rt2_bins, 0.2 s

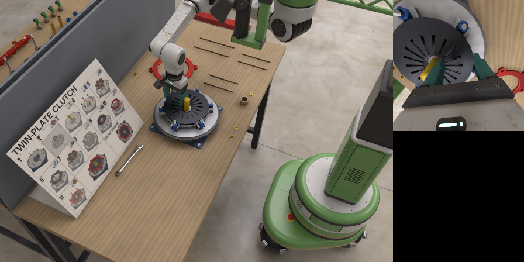R 696 186 95, 2 3 -100, 99 -16 1, 69. Base. Camera 165 1132 1250, 26 -56 -79, -91 -42 0

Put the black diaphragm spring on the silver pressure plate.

0 128 128 128 128 128 128 96 128 128 128
